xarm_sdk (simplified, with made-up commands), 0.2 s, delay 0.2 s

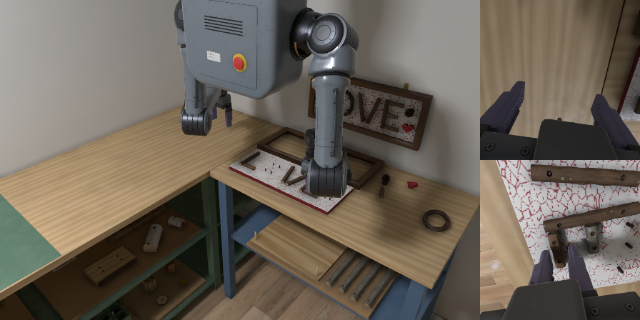R 197 -145 49, 0 0 -100, 100 -3 0, 24. L 286 390 130, 0 0 -100, -14 -99 0, 94. Base. Camera -830 -703 869, 64 57 -52, 65 -76 -2
right.set_servo_cartesian([197.1, -144.5, 48.8, 179.8, 0.0, 88.0])
right.set_gripper_position(216)
left.set_servo_cartesian([285.8, 389.9, 129.6, -179.9, -0.2, -8.0])
left.set_gripper_position(850)
base.move(0.0, 0.0, 0.0)

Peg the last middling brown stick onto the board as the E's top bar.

right.set_servo_cartesian([240.6, -188.1, 71.7, 179.9, -0.2, 73.5])
right.set_gripper_position(334)
left.set_servo_cartesian([285.6, 390.0, 129.5, -179.9, -0.2, -8.0])
base.move(-0.1, 0.1, 0.0)
